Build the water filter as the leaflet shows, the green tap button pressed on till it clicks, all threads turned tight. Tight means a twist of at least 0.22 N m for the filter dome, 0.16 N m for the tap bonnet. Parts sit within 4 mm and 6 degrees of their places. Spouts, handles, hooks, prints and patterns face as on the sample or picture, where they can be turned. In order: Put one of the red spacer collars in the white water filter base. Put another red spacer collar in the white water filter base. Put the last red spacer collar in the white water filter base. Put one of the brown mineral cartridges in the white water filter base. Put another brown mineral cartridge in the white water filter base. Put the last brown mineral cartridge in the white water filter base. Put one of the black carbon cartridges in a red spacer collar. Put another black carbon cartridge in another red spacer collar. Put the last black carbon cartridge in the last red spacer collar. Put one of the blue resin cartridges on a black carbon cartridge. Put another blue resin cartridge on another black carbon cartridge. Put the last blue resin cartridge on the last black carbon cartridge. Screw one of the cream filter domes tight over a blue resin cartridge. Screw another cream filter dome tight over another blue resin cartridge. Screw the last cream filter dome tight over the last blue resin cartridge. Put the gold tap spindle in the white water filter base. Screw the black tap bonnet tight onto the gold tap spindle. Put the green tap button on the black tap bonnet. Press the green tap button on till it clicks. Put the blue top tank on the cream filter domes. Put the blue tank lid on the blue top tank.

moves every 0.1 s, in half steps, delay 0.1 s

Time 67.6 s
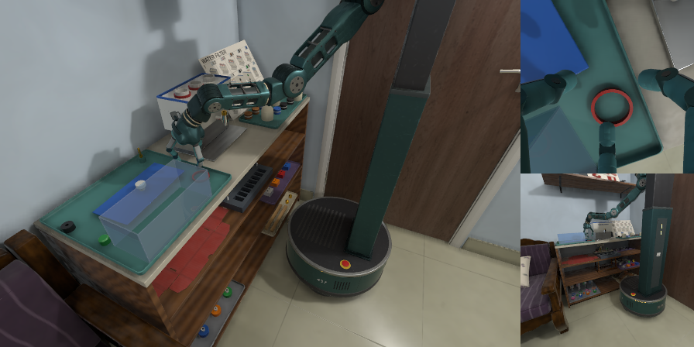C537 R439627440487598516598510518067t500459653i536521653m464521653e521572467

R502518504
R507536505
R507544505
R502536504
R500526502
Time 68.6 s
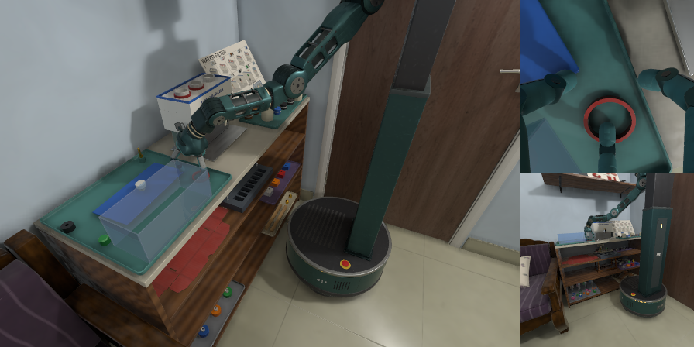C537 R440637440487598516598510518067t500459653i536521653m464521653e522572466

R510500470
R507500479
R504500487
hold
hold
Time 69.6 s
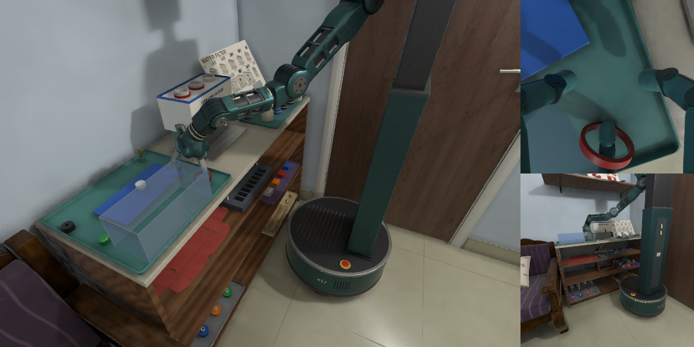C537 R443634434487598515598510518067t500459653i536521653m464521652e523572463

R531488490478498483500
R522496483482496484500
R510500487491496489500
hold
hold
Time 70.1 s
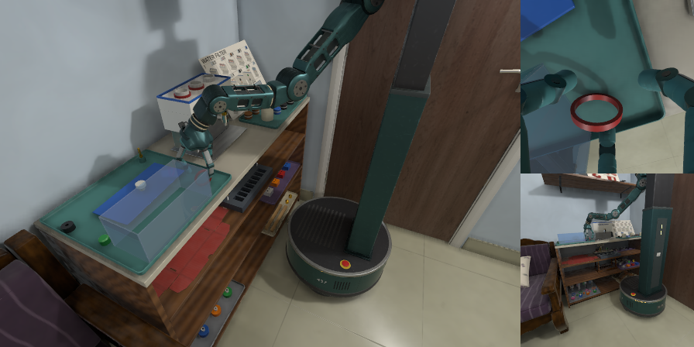C537 R449631431500600500598500518067t500459653i536521653m463521652e524575467

hold
hold
hold
hold
hold
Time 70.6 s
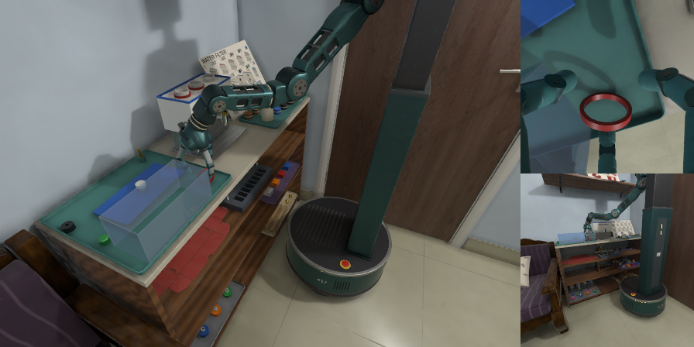C537 R449631431500600500598500518067t500459653i536521653m463521652e524575467

hold
hold
hold
R505496495500504500500t500505500i495497500m504498500
R511492491500506500500
R515488488500506500500t500505500i495497500m504498500
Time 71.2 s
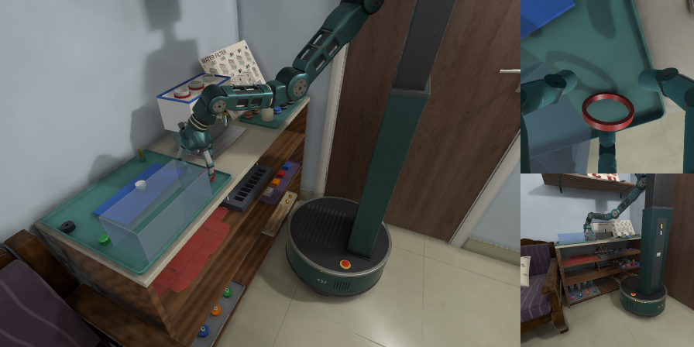C537 R449631430500600500598500517066t500459653i536521653m464521652e524575467

R515488488500506500500t500505500i495497500m504497500
R513490488500506500500t500505500i495497500m504497500
R509492493500504500500t500505500i495497500m504498500
R504496498t500505500i495497500m504498500
Rt500505500i495497500m504498500
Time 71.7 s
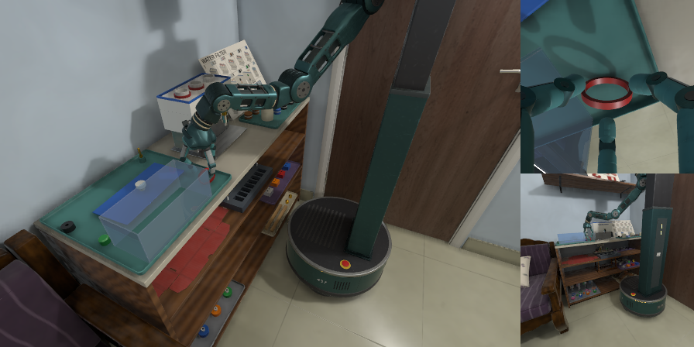C537 R453628427500600500599500512049t500468653i528516653m470517652e526576465

Rt500505500i495497500m504498500
Rt500505500i495497500m504498500
Rt500505500i495497500m504498500
Rt500505500i495497500m504498500
Rt500505500i495497500m504498500
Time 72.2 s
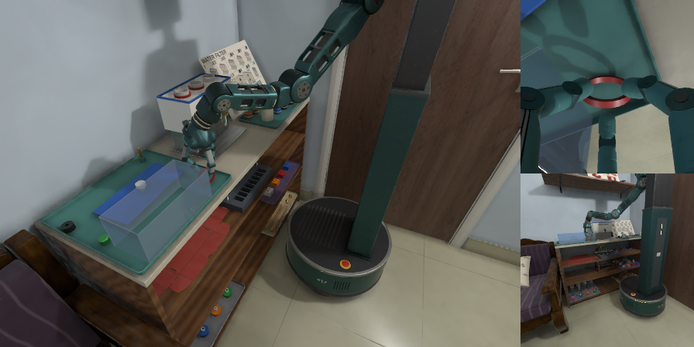C537 R453628427500600500599500512034t500476653i521512653m476514652e526576465

Rt500505500i495497500m504498500
Rt500505500i495497500m504498500
Rt500505500i495497499m504497500
Rt500505500i494497499m504497500
Rt500505500i495497500m504497500
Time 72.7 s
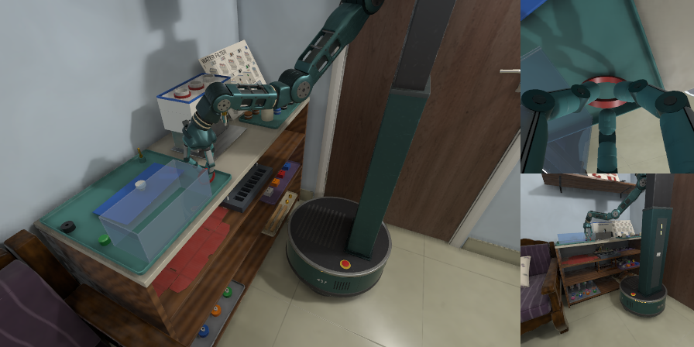C537 R453628427500600500599500512019t500484653i513508653m481511653e526576465

Rt500505500i496498500m504497500
Rt500505500i496497500m505497500
Rt500505500i495497500m501500500
R498500502500496500500t500506499i499500499
R493502507500492500500t500503498i496498497m505497497
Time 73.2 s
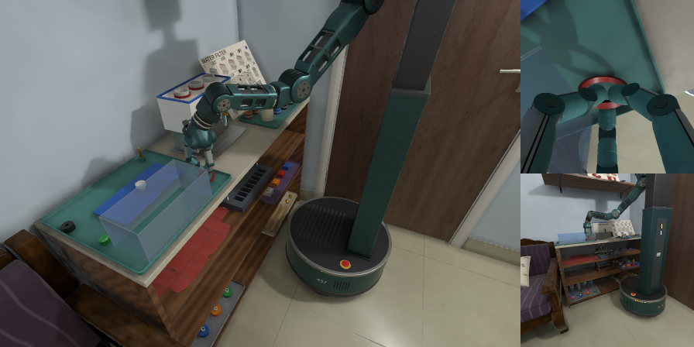C537 R453628427500600500599500512008t500490653i508505653m485509654e526576465

R487502512500488500500t500504497i494496496m509495496
R486502514500486500500
R484504516500490500500
R484508518500494500500
R484510518
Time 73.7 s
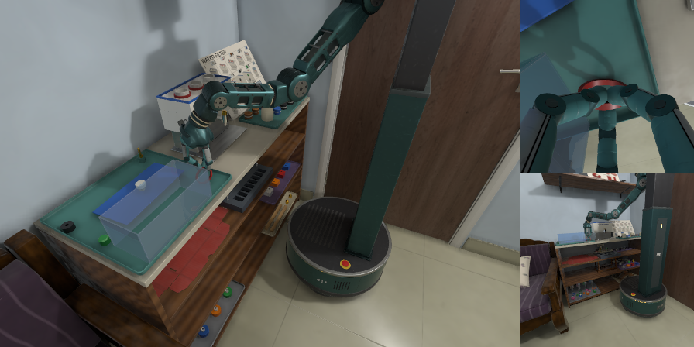C537 R450628430500600500598500521005t500492652i507504652m485508653e524575467

R484512518500500500500
R484512518
R486512514t500501501i498499501m499501502
R493508507t500503501m501500502
Rt500504500i497498500
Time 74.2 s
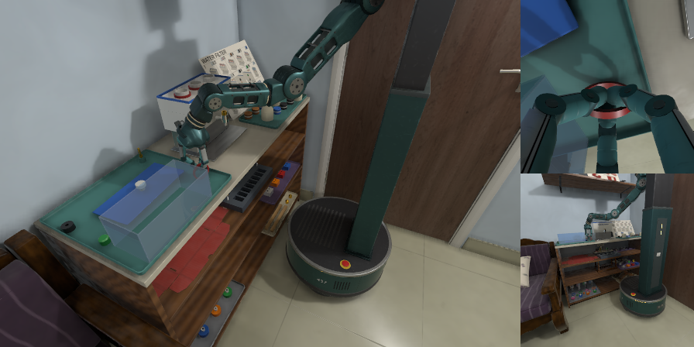C537 R446632435500600500598500522001t500492652i506504653m491505651e522574469

Rm504498500
R500500500i497498498m505497500
Rm503498500
Rt500507497i492495496m505497497
Ri492495495m505497496
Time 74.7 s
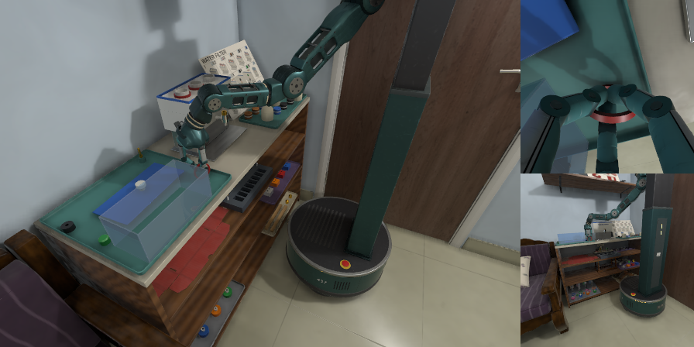C537 R446632435500600500597500522000t500492654i507504654m492504654e522574469

Rt500506497i493496496m504498497
hold
Rt500506497i493496496
R503500496m505497497
R509500491t500505497
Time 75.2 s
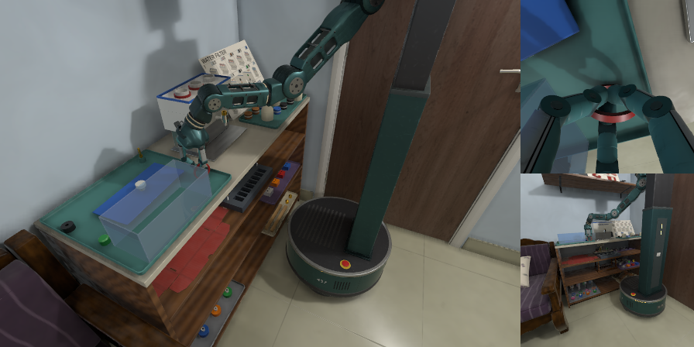C537 R446632435500600500598500522000t500493654i506504654m492504653e522574469

R513500488i494496496
R512500486
R510500487
R509500489
Rt500506497i493496496m506497497
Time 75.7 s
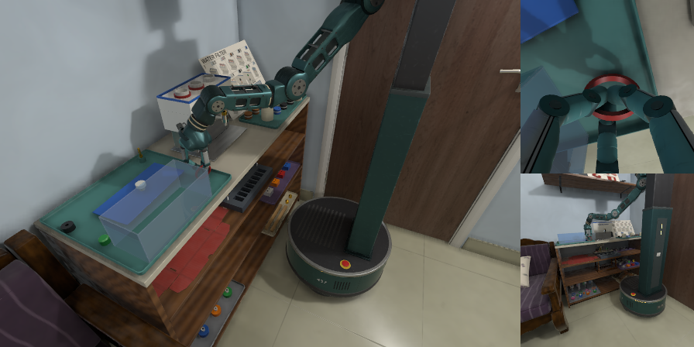C537 R448632432500600500597500522000t500493653i507504653m493504653e523575468

Ri492495496
Rt500507497
hold
hold
Rt500498499i499500498m499501499
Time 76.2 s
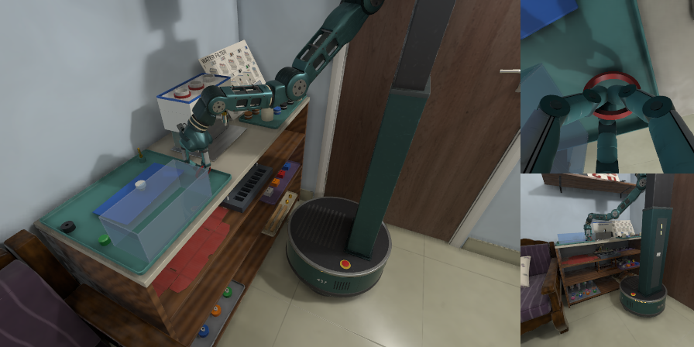C537 R449632431500600500597500522000t500493653i506504654m493504653e524575468

Rt500480501i516509500m484509501
Rt500473499i528516499m473515500
Rt500470499i528516499m474515500
hold
hold
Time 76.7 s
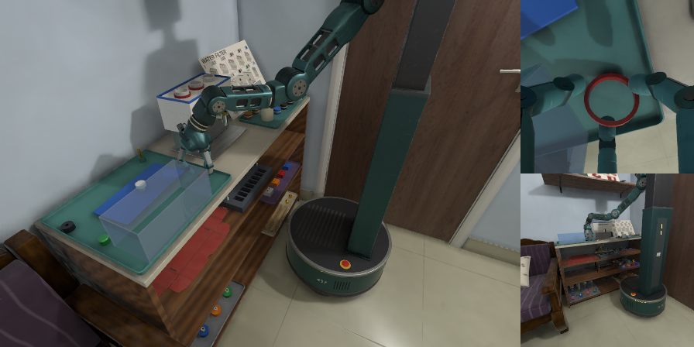C537 R449632431500600500597500522056t500463653i531518653m469518653e524575468

Ri503502500
hold
R502500498
R503502496
R509504493
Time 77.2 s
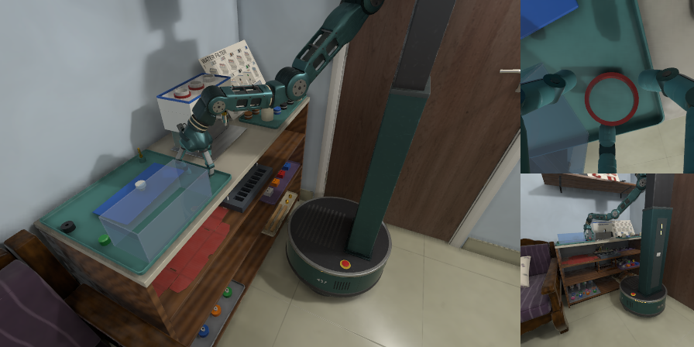C537 R449632431500600500597500522067t500458652i536521652m464521652e524575467

R513506490
R513508488
R513508490
R513508490
R511508491
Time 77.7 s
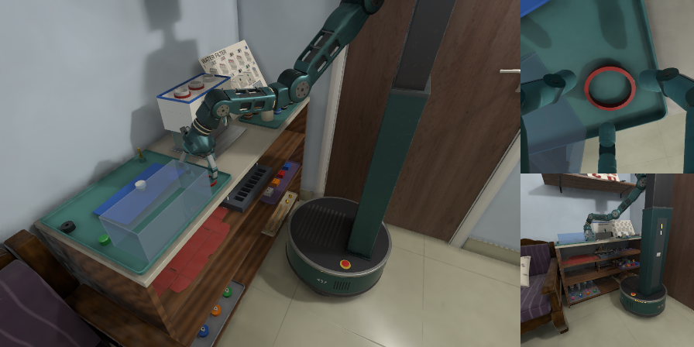C537 R452634428500600500597500522067t500458652i536521652m464521652e525576467

R509506493
R507504495
hold
hold
hold
R499504504
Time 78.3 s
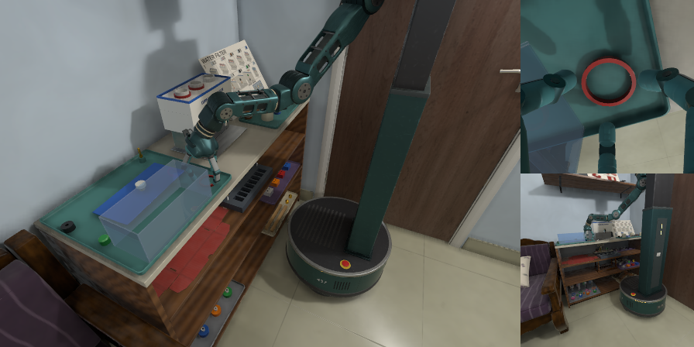C537 R454635427500600500597500522067t500458652i536521652m464521652e527577466

R497508508
R497514508
R499516504
R500514500
R500512498
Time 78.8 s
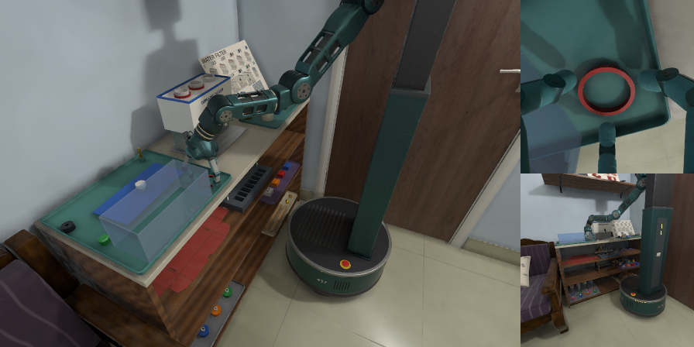C537 R453638428500600500597500522067t500458652i536521652m464521652e527577467

R502510498
R500506500
R500504500
hold
hold
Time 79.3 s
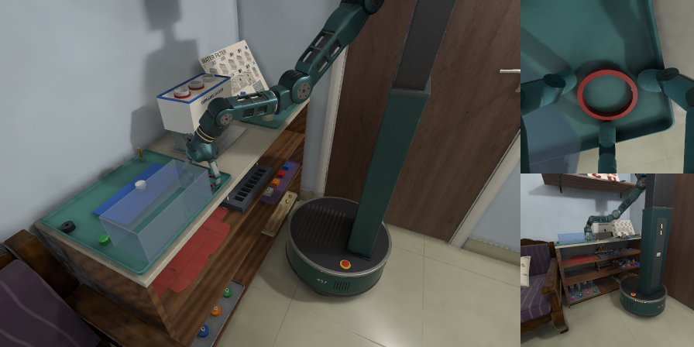C537 R453640428500600500597500522067t500458652i536521652m464521652e527577466

Rt500505500i496498500m504498500
hold
Rt500505500
Rt500505500i496498500m504498500
Rt500505500i496498500m504498500
Rt500505500i496498500m504498500
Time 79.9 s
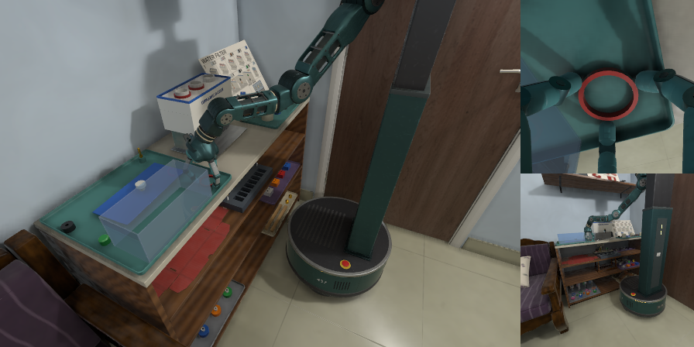C537 R453640428500600500597500522060t500464652i534520652m466520652e526577466

Rt500499500i496497500m504498500
Rt500501499i498499499m503499499
Rt500505498i493496498m507496498
Rt500507499i493496498m508496498
R500492500i493496498
R500472502t500505499
R503446510500504502500
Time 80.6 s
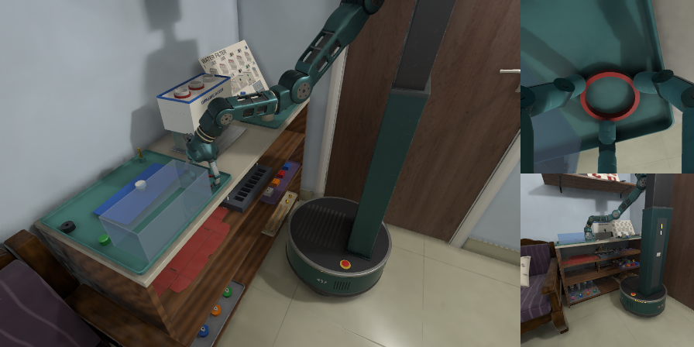C537 R453639428500600500597500522054t500468652i532519652m468518652e527577466

R510422527500508502500
R516410548500514502500
R521412566501520504500
R522418578502524504500
R519420584502524502500
